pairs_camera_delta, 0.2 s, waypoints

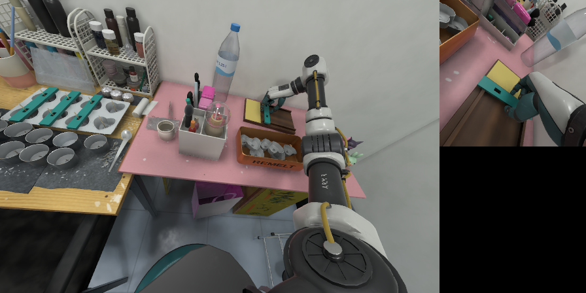R 226 -175 699, -20 52 83, -96 -26 -7, 16, tips 15 25 124, 15 69 125, 6 43 74, -10 40 66, -22 39 59. Base. Head -38 36. Camera 430, 21 -59 -78

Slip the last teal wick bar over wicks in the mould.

position x=+0 y=+0 z=+0 rotation rx=+0.2 ry=-0.2 rz=-0.3 grip=-16 thumb thumb_x=+1 thumb_y=+9 thumb_z=-2 index index_x=+1 index_y=-9 index_z=-2 middle middle_x=+0 middle_y=+0 middle_z=-3 ring ring_x=+0 ring_y=+0 ring_z=-2 little little_x=+1 little_y=+0 little_z=-3 | base forward=+0 left=+0 turn_left=+0.0
